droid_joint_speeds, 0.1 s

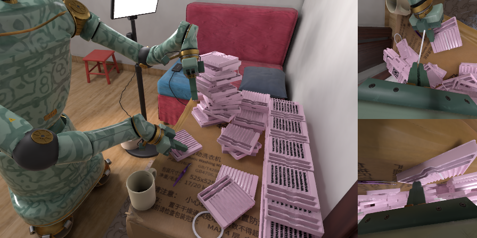R joints 87 5 -101 74 25 -50 88, 669 99 29, 66 41 -63, -53 85 0, 0. L joints 72 27 -26 95 98 -114 88, 684 161 225, 32 -47 -82, -16 83 -54, 3. Torso joints 74. Camera 843 -445 606, -27 75 -61, 94 34 0

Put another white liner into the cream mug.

[-0.01, 0.00, 0.00, -0.01, -0.01, 0.01, 0.00, 1.00, 0.24, -0.26, -0.08, -0.23, 0.10, -0.13, -0.48, 0.95, 0.003]
